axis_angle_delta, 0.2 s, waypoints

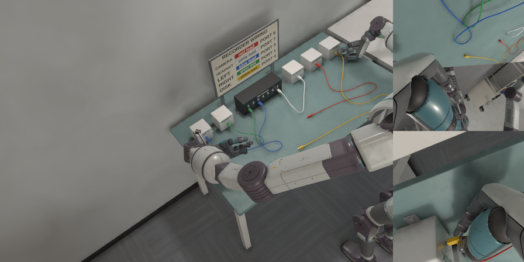R 762 -430 47, 70 67 -25, -43 12 -89, 0, tips 10 55 149, 24 71 156, 9 56 79. L 536 425 216, -49 -77 41, 18 37 91, 11, tips 21 -36 153, 23 -80 155, 9 -54 93. Base. Camera -248 924 1560, 58 -21 -79, -55 -81 -19

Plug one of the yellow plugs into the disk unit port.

right position: 0.9 0.1 0.4; rotation: -0.97 -0.20 -0.15 1.9; thumb: 1.4 2.0 -0.8; index: 0.6 -3.3 -1.5; middle: 0.0 -0.1 0.1
left position: 0.1 0.0 -0.1; rotation: -0.74 0.34 0.58 0.3; gripper: 1.1; thumb: 0.0 -0.1 0.0; middle: 0.0 0.0 0.0
base: 0.0 0.0 0.0
